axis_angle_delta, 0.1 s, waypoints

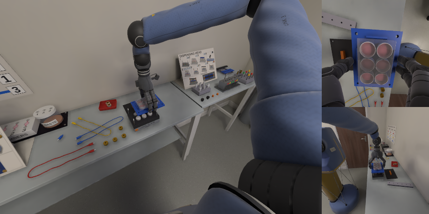R 666 -179 148, -1 -2 -100, -100 -10 1, 118, tips 0 -71 177, 15 69 178, -15 69 178. Base. Camera 134 -39 591, 69 -29 -66, -39 -92 0

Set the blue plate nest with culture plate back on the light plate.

position: -0.2 3.6 -1.3; rotation: 0.87 0.21 -0.44 0.5; gripper: 10.3; thumb: 0.0 2.9 0.1; index: 0.0 -2.1 0.1; middle: 0.0 -2.5 0.1
base: 0.0 0.0 0.0
